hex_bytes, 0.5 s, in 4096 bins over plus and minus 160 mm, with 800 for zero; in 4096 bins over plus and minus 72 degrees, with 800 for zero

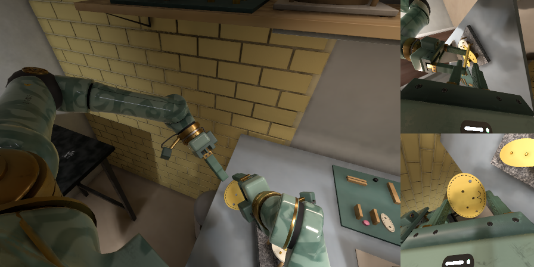R 116 441 264, -13 72 68, 42 67 -62, 83. L 56 409 300, 60 61 -52, -13 72 69, 24. Base. Head 40 41. Camera 604, 0 66 75, 100 0 0

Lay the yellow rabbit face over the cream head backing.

9219C06E968C7E699B4127FC7FA759800800800C85800800800800800
